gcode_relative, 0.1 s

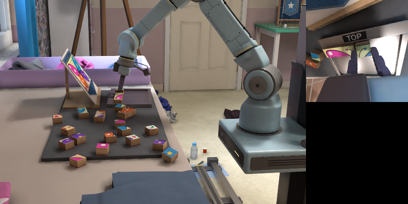R 561 -217 59, 24 12 -96, -11 -98 -15, 31. Camera 625 1346 482, -12 -95 -30, -99 12 1

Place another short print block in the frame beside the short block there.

G91 G1 X0.1 Y0.0 Z-1.6 A0.6 B-0.1 C0.0 S26.4
